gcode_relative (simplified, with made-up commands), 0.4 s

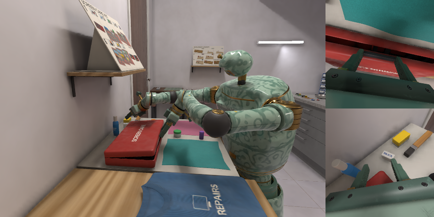R 679 -333 101, 49 -62 -61, -78 -63 1, 56. L 543 -63 86, 50 -19 -85, 35 94 0, 80. Base. Camera 770 781 427, -25 -94 -24, -97 26 1

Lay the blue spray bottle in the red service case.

T1 G91 G1 X53.9 Y66.8 Z9.1 A-0.2 B-0.1 C0.2 S56.2
T2 G91 G1 X0.0 Y0.0 Z0.0 A0.0 B0.0 C0.0 S70.0
